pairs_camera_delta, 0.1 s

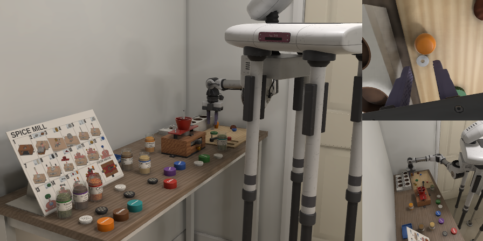R 178 10 2430, -1 97 23, 90 11 -43, 33. Base. Camera 620, 0 -97 -23

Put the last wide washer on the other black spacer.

position x=+0 y=+7 z=+2
